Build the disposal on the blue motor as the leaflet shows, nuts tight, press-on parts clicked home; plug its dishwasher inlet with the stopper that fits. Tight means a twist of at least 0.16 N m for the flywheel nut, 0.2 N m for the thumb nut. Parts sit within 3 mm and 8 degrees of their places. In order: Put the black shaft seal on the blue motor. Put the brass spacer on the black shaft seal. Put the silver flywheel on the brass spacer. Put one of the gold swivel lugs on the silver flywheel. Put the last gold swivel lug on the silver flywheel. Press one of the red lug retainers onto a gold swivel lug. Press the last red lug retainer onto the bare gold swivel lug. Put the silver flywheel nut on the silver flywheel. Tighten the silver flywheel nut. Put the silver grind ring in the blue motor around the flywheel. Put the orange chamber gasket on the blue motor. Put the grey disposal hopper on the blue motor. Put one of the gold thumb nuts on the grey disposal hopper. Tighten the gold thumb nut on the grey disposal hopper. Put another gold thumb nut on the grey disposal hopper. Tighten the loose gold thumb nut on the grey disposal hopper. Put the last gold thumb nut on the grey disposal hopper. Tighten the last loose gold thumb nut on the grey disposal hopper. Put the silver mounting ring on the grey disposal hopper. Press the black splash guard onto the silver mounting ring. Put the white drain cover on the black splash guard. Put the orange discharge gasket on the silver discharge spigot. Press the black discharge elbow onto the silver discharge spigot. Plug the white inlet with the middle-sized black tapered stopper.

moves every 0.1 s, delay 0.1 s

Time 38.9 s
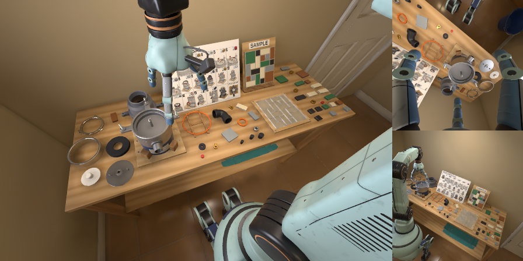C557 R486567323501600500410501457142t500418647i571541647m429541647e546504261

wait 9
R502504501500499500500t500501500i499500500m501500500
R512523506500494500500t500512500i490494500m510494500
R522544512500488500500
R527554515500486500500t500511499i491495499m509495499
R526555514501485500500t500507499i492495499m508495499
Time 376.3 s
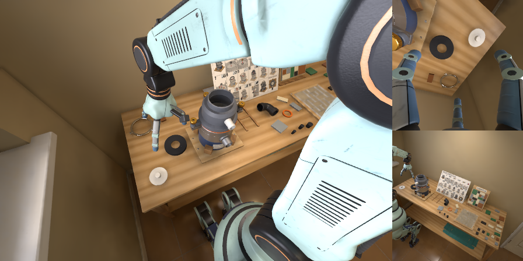C557 R470606322487599494410486459142t500418647i571541647m429541647e535507273

R521500517
R498500533t500501500
R477502515
R475502484t500490496
R501499474
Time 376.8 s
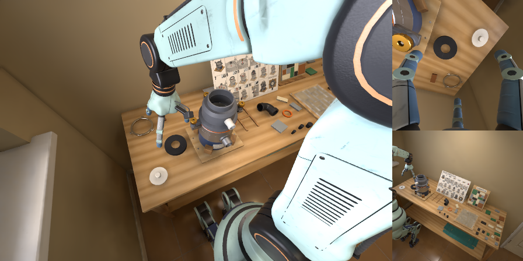C557 R471606325487599494409486460142t500419647i571541647m429541647e535507273

R527499488t500499500
R521500517
R497501533t500501501
R476502515
R475502484t500490496
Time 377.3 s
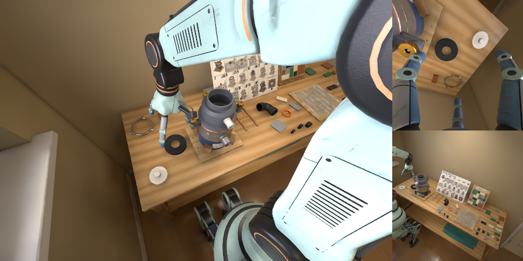C557 R474605328487599494409486461142t500423649i571541647m429541647e536507273

R501499474t500497498
R527499488
R521500517t500501501
R497501533t500501501
R477502515
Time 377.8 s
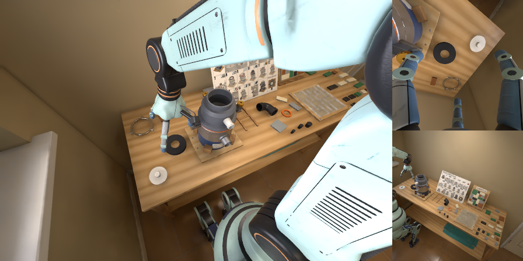C557 R476605325487599494409486461142t500427649i571541647m429541647e538506271

R475502483t500490497
R501499474t500497499
R527499488
R521500517
R498500533
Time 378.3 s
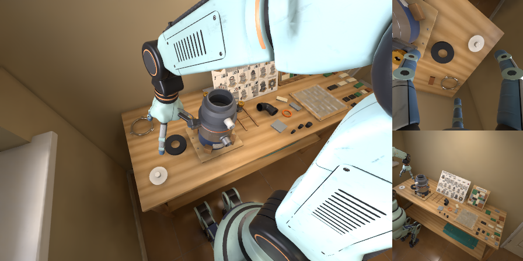C557 R476606321487599495410486459142t500418647i571541647m429541647e538506270

R477501515
R475502484t500490496
R501500474t500497498
R527499488
R521500517t500501500
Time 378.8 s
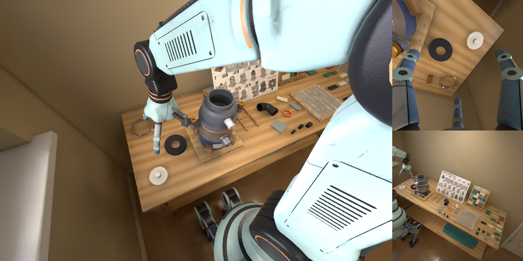C557 R473606321487599495410486459142t500417646i571541647m429541647e537506272

R497501533
R477502515t500495499
R475502483t500490497
R501499474t500497499
R528499489
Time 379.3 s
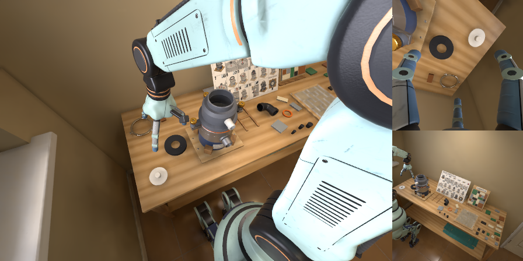C557 R470606322487599494410486459142t500418646i571541647m429541647e535507273

R520500517t500501500
R496501533
R477502515t500495499
R475502484t500490497
R501499474t500497499
